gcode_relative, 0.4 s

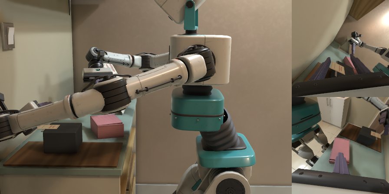R 432 -93 117, -30 64 -71, 90 43 0, 0. L 571 226 134, 2 -99 -11, -76 -9 64, 82. Base. Camera 104 1290 412, 10 -98 -19, -99 -10 1

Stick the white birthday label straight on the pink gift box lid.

T2 G91 G1 X0.4 Y-1.0 Z-8.8
